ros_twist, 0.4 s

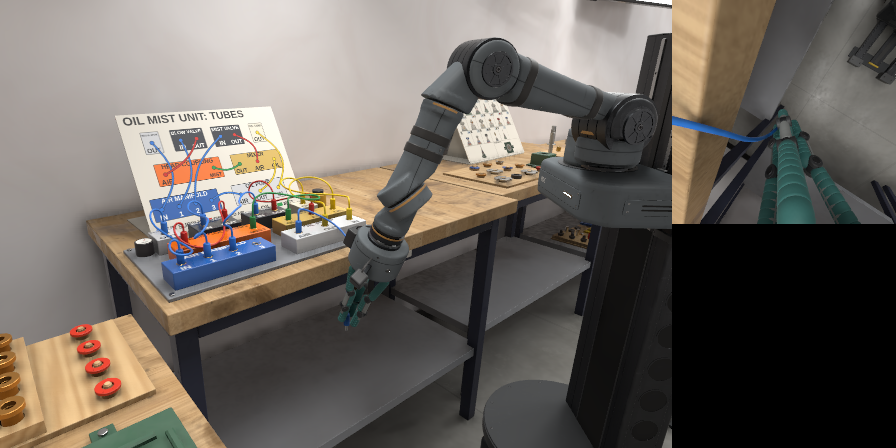R 591 201 709, 31 -20 -93, -89 -41 -21, 15. Base. Camera 566 995 1184, 6 -94 -33, -100 -7 0

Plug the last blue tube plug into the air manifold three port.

twist: {linear: {x: 0.084, y: 0.107, z: 0.177}, angular: {x: -0.01, y: -0.01, z: 0.03}}
gripper: {position: 0.000}
cmd_vel: {linear: {x: 0.000, y: 0.000}, angular: {z: 0.000}}
